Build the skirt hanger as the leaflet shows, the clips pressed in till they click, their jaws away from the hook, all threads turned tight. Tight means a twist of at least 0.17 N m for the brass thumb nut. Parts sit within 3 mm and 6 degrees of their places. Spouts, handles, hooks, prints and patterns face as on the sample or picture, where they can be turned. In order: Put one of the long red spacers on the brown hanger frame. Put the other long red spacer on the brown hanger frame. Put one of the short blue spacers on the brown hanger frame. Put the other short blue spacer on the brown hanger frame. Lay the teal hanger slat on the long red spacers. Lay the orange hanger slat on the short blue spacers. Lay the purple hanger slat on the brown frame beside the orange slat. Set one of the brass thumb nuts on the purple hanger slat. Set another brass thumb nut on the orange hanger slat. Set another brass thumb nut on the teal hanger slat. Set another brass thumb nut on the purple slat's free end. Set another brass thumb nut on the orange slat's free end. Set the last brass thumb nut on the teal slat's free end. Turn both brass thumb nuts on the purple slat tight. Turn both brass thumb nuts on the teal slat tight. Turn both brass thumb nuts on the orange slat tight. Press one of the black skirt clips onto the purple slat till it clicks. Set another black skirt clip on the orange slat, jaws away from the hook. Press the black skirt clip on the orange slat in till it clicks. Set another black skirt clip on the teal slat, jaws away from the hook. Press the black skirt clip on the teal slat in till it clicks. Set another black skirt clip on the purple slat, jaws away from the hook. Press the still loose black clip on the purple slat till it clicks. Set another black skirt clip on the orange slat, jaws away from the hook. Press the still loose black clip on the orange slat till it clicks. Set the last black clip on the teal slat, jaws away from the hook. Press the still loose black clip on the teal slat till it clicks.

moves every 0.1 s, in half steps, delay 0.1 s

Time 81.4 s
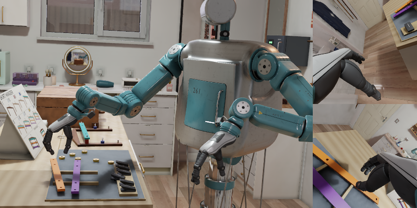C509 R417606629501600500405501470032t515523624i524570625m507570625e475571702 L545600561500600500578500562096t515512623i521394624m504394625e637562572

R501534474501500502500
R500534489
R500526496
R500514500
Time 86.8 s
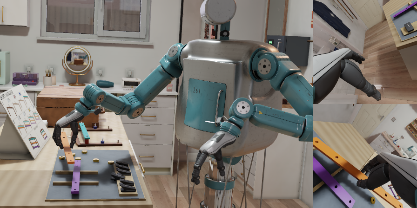C509 R419606654499600500404499470020t514527626i521562627m503562626e477576721 L545600561500600500578500562096t515512623i521394624m504394625e637562572

R511500614t501517495i500495497m501494497
R511500614502500499500
R509502614502502499500e526470608
R509502614t499504499i501499499m500499499
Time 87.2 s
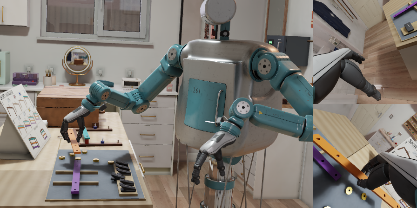C509 R421606678499600500404499471019t514529625i521563626m504563626e482574743 L545600561500600500578500562096t515512623i521394624m504394625e637562572

R511500614502502499500t499506499i501497499m501498499
R510500612t500508498i501496499
R510500612t501511497i500494498m501495498
R511500614502502499500t502514496i499493498m500493497
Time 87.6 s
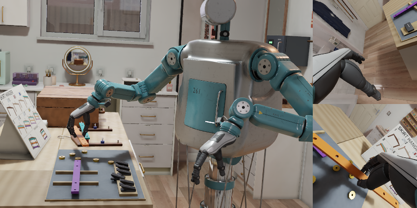C509 R423606699499600501404500472020t514529625i522564626m505564626e490565765 L545600561500600500578500562096t515512623i521394624m504394625e637562572

R511500614t502515495i498492498m499491497
R511502615
R509502616502502499500
R509500616
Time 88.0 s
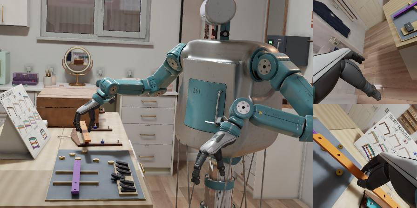C509 R425606722500600501404500473019t515529624i521564626m504563626e503558778 L545600561500600500578500562096t515512623i521394624m504394625e637562572

R509500614503502501500
R511502614
R511502615504502499500
R509500616e541494508
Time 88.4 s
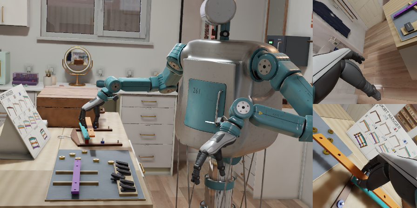C509 R428606749499600502404500474019t515529624i520564626m503563626e516555784 L545600561500600500578500562096t515512623i521394624m504394625e637562572

R509500614502502499500e536506499
R510502612e530506500
R511502603503502501500e519512495
R508502589e511514494
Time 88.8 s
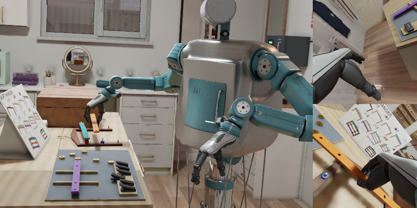C509 R429606770500600503403500475019t515529624i520564626m503563626e523554785 L545600561500600500578500562096t515512623i521394624m504394625e637562572

R506512566
R504528544
R502532523
R502530510
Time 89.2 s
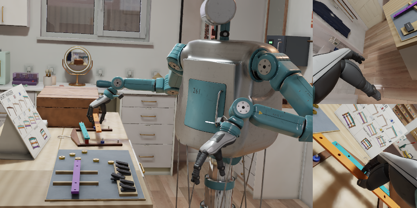C509 R431610786499600503403500475019t515529624i520564626m503563626e525557784 L545600561500600500578500562096t515512623i521394624m504394625e637562572

R501520502
hold
hold
hold
R501504504500498500500
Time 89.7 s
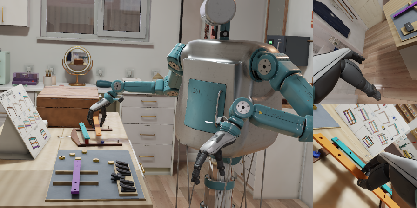C509 R431613786499600504403500475019t515529624i520564626m503563626e524558783 L545600561500600500578500562096t515512623i521394624m504394625e637562572

R504510509498496501500
R506518517494494502500
R508522521493494503500
R507520519493494503500
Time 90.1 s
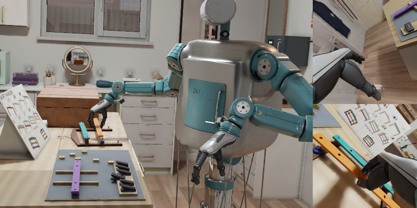C509 R431615788499600502404499473019t515529624i520564626m503563626e524559782 L545600561500600500578500562096t515512623i521394624m504394625e637562572

R505512513494496502500
R503506507
hold
hold
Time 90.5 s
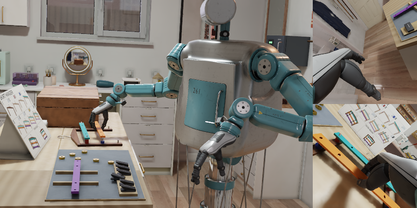C509 R433618791497600498405497470019t515529624i520564626m503563626e523560781 L545600561500600500578500562096t515512623i521394624m504394625e637562572

hold
R499502498
R499504498500498500500
R500506500
R500506500
R500508500
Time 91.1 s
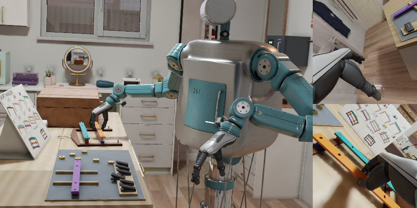C509 R433619791497600498405497469019t515529624i520564626m503563626e523561781 L545600561500600500578500562096t515512623i521394624m504394625e637562572

R500506500
R500504500
hold
hold
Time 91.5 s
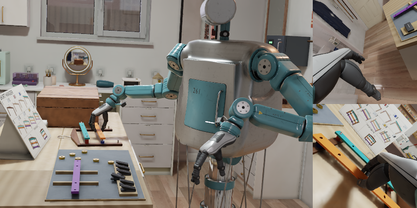C509 R432620791497600498405497469019t515529624i520564626m503563626e523561781 L545600561500600500578500562096t515512623i521394624m504394625e637562572

hold
R500506500
R500510500
R500514500
R500512500
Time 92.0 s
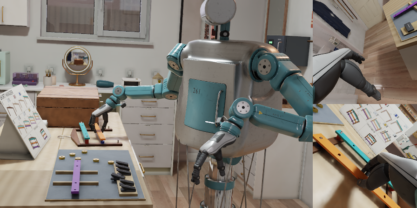C509 R433621791497600498405497469019t515529624i520564626m503563626e523562780 L545600561500600500578500562096t515512623i521394624m504394625e637562572

R500508500
hold
hold
hold
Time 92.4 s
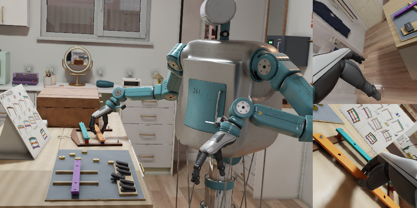C509 R432623791497600498405497469019t515529624i520564626m503563626e522562780 L545600561500600500578500562096t515512623i521394624m504394625e637562572

R500502500t499501500i500499500m501500500
Rt500499500i500499500m500499500
Ri500501500m500501500
R500498500t500499500i500502500m499501500
R500490500t500499500i500503500m499503500
R500478500t500498500i499503500m499503500
R500458500t500496500i501505500m501506500
R499440496i502504500m503505500
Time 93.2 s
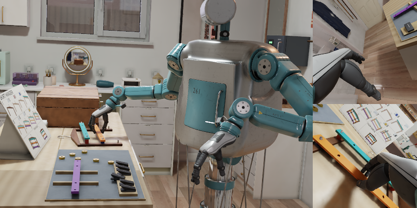C509 R433622791497600498405497469024t515527625i520566626m503565626e523562780 L545600561500600500578500562096t515512623i521394624m504394625e637562572

R500436483t500498500i503502500
R500442466
R502460442499502498500
R500478421i501500499m501500499
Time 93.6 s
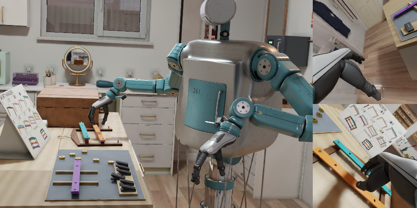C509 R432609787497600498405497469032t515523625i523570626m505571626e525557783 L545600561500600500578500562096t515512623i521394624m504394625e637562572

R501492401500502500500
R502498390500504500500
R501500384
R501500382
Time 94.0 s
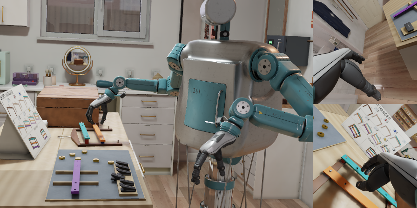C509 R433606771498600499404497471032t515523625i524570625m506570625e528558783 L545600561500600500578500562096t515512623i521394624m504394625e637562572

R501500384499502498500
R501498384499504498500
R501498384
R501500384498504501500
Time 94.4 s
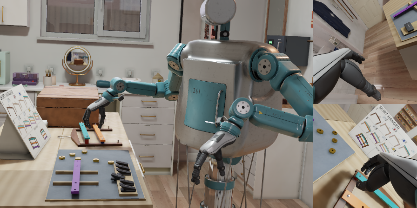C509 R433606744498600499404498473032t515523625i524570625m506571625e523563779 L545600561500600500578500562096t515512623i521394624m504394625e637562572

R501500384
R501500384500502500500
R499500385499502498500
R501500384499504498500
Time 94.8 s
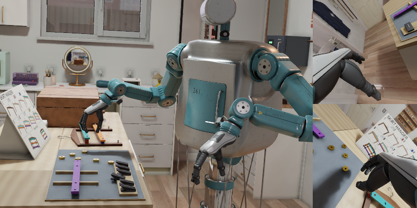C509 R434606720498600499403498475032t515523625i524570625m506571625e513570772 L545600561500600500578500562096t515512623i521394624m504394625e637562572

R501500384
R501500384500502500500
R502500386500502500500
R501500384500502500500
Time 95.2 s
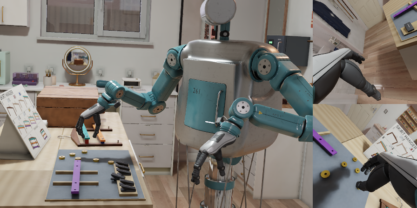C509 R434606696499600499403499478032t515523625i524570625m506571625e500577758 L545600561500600500578500562096t515512623i521394624m504394625e637562572

R503500383499502498500
R503500383499502498500
R501498384500504500500
R501498384
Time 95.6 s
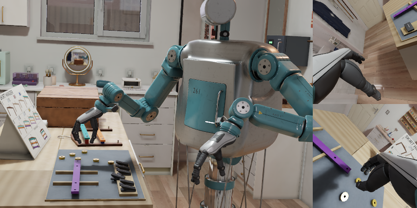C509 R434606671499600500402499480032t515523625i524570625m506571625e492583737 L545600561500600500578500562096t515512623i521394624m504394625e637562572

R501500384498502501500
R501500384497502499500
R502500386500502500500
R501500389500502500500e489476404
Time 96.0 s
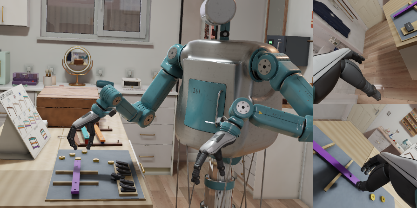C509 R434606650499600500402499482032t515523625i524570625m506571625e488584714 L545600561500600500578500562096t515512623i521394624m504394625e637562572

R501502401500502500500e480468424
R502506420e473466446
R502522448498502501500e479476472
R501534468e493488486
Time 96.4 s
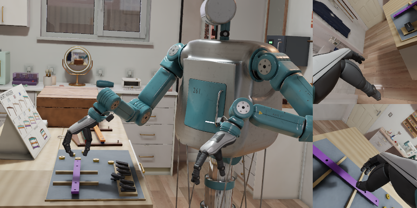C509 R435606627500600501401500484032t515523625i524570625m506571625e484578697 L545600561500600500578500562096t515512623i521394624m504394625e637562572

R500536487
R500526496
R500516500
R500506500500500500500
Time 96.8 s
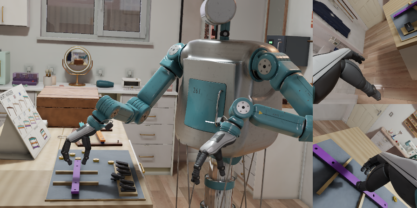C509 R435612622500600500401500484032t515523625i524570625m506571625e484577695 L545600561500600500578500562096t515512623i521394624m504394625e637562572

hold
hold
R500506500
R500514500
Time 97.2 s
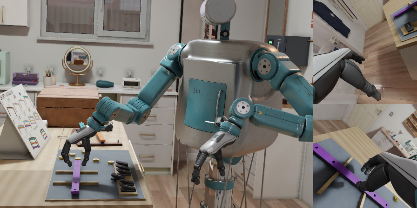C509 R435614622500600500401500484032t515523625i524570625m506571625e484577695 L545600561500600500578500562096t515512623i521394624m504394625e637562572

R500526500
R500534500
R500534500
R500530500
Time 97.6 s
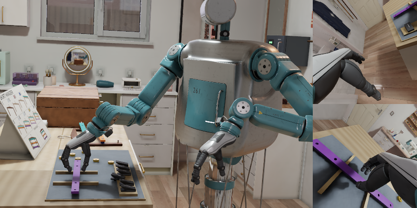C509 R435619622500600500401500484032t515523625i524570625m506571625e485578695 L545600561500600500578500562096t515512623i521394624m504394625e637562572

R499524498
R500518500
R500510500
hold
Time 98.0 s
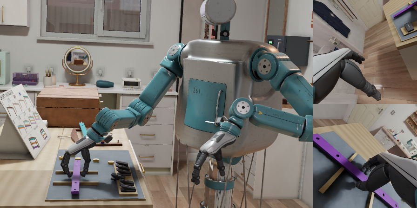C509 R435624622500600500401500484032t515523625i524570625m506571625e486578695 L545600561500600500578500562096t515512623i521394624m504394625e637562572

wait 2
Rt501508500i497492500m498492500
hold
Ri498493500
Rt501504500i500496500m499496500
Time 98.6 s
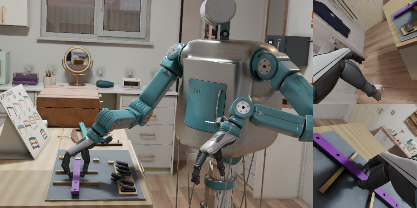C509 R435624622500600500401500484022t515528625i521565625m505565625e486578695 L545600561500600500578500562096t515512623i521394624m504394625e637562572

Rt501507499i500495500m499495500
Rt501510498i500493500m499494500
Rt501513497i500492499m500493499
Rt502516495i499491497m501493497
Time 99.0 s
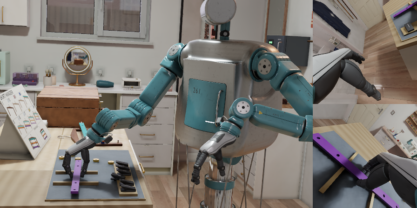C509 R435624622500600500401499484020t516528625i521563626m503563626e486578695 L545600561500600500578500562096t515512623i521394624m504394625e637562572

Rt502519493i499493496m502493496
Rt502521492i499496497m502494495
R500500500
hold
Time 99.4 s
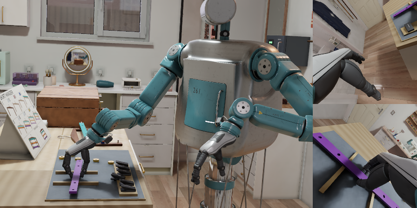C509 R435624622500600500401500484018t516530624i521564626m505563626e486578695 L545600561500600500578500562096t515512623i521394624m504394625e637562572

hold
R500490500
R500480500
R498466501
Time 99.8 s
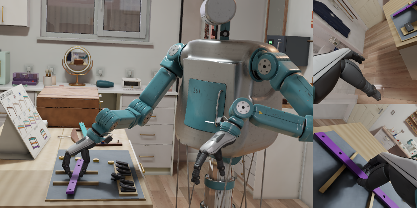C509 R435623622500600500401500484018t517532623i521566626m505565625e486578695 L545600561500600500578500562096t515512623i521394624m504394625e637562572

R500456500
R500460500
R500474500
R500488500
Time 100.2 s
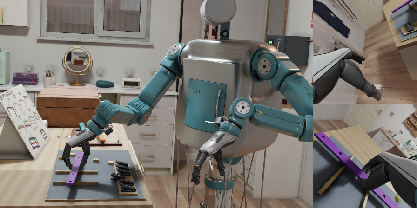C509 R435616622499600500401499484018t517532623i521566626m505565625e485577695 L545600561500600500578500562096t515512623i521394624m504394625e637562572

R500496500
hold
hold
R500494500
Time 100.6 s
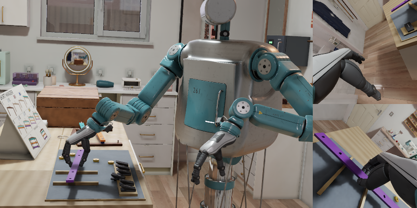C509 R435614622500600500401500484018t517532623i521566626m505565625e485577695 L545600561500600500578500562096t515512623i521394624m504394625e637562572

R500486500
R500472500
R500462500
R500456500
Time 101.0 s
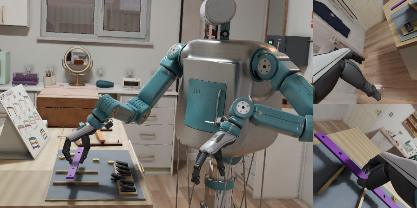C509 R435610622500600500401500484018t517532623i521566626m505565625e484577694 L545600561500600500578500562096t515512623i521394624m504394625e637562572

R500458500
R500468500
R500480500
R500490500
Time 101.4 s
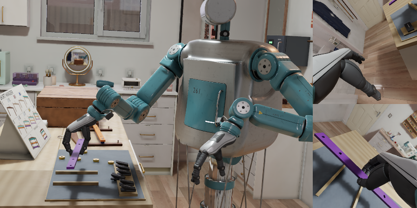C509 R435603622500600500401499484018t517532623i521566626m505565625e482575693 L545600561500600500578500562096t515512623i521394624m504394625e637562572

hold
hold
hold
B499497495
B496491482
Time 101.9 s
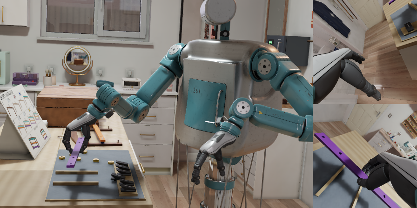C509 R435602622500600500401500484018t517532623i521566626m505565625e482575693 L545600561500600500578500562096t515512623i521394624m504394625e637562572

B492482465
B489474450
B487470441
B487470440
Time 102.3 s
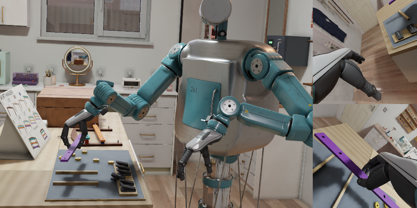C509 R430602637499600500400499491018t517532623i521566626m505565625e482575709 L535600569500600500582500557096t515512623i521394624m504394625e624562574

B488474448
B491481462
B495490479
hold
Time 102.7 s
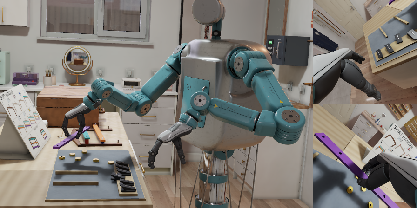C509 R422602676500600500400500508018t517532623i521566626m505565625e485575735 L514600591500600500591500542096t515512623i521394624m504394625e605562579

hold
hold
hold
hold
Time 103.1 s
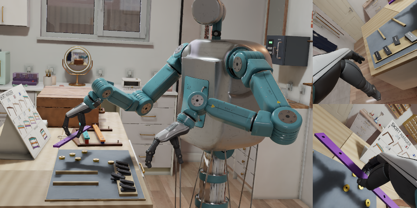C509 R422602680500600500401500510018t517532623i521566626m505565625e486575736 L512600593500600500592500540096t515512623i521394624m504394625e604562579

hold
hold
R504500509
R507500523500498500500e498504529
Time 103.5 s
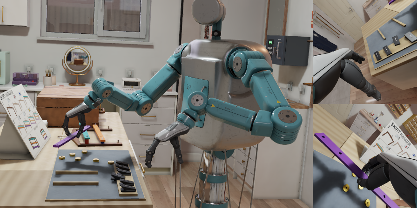C509 R422602680500600500401500510018t517532623i521566626m505565625e486575736 L512600593500600500592500540096t515512623i521394624m504394625e604562579

R512502543500494500500e501508553
R517502562500492500500
R523504585500490500500
R527504601501490502500
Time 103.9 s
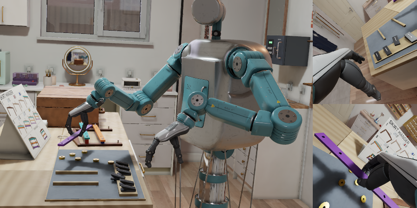C509 R424602688499600500400499507018t517532623i521566626m505565625e487576746 L512600593500600500592500540096t515512623i521394624m504394625e604562579

R528504609499488503500
R529504611498488501500
R530504613500488500500
R530504613500488500500
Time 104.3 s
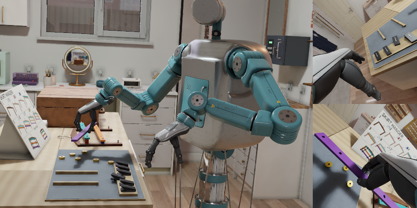C509 R430603710498600499400498499018t517532623i521566626m505565625e494579769 L512600593500600500592500540096t515512623i521394624m504394625e604562580

R530504613500488500500
R530504613501488502500e558444621
R530504613501488502500e563430617
R530504613500488500500e570424606
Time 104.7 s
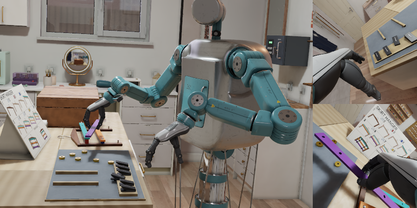C509 R435604731497600498400497491018t517532623i521566626m505565625e506572794 L512600593500600500592500540096t515512623i521394624m504394625e604562580

R530504613500486500500e575424587
R531504612500486500500
R531504612501488502500
R530506615501490502500
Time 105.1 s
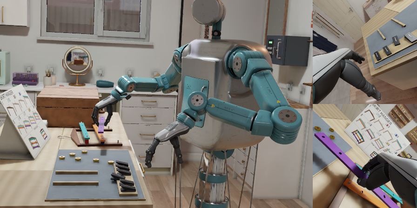C509 R442604757496600497402496479018t517532623i521566626m505565625e521556813 L512600593500600500592500540096t515512623i521394624m504394625e604562580

R530506613501488502500e583466522
R526504610503488501500e576486508
R523508596503490501500e564510493
R520516576500492500500e548524484
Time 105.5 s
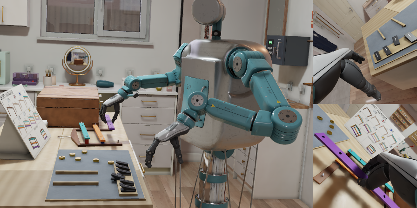C509 R448605780495600497404494471018t517532623i521566626m505565625e539549818 L512600593500600500592500540096t515512623i521394624m504394625e604562580

R515534550e527522486
R508546527
R504542509502498499500
R501530502
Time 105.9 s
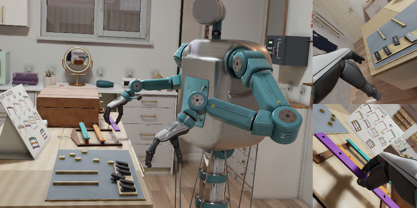C509 R451611792495600496406494468018t517532623i521566626m505565625e545553815 L512600593500600500592500540096t515512623i521394624m504394625e604562580

hold
R500504500
hold
hold
